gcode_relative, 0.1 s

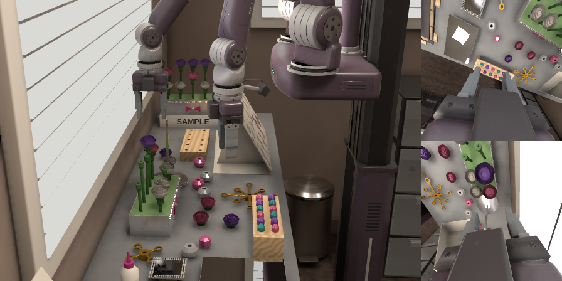R 494 57 250, 0 3 -100, 100 0 0, 59. L 269 359 269, -1 -1 -100, 25 -97 1, 51. Base. Camera 249 1563 741, 5 -93 -35, -100 -5 0

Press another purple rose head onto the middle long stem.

T1 G91 G1 X0.4 Y-22.4 Z-0.3 A1.0 B-0.1 C0.0 S59.1
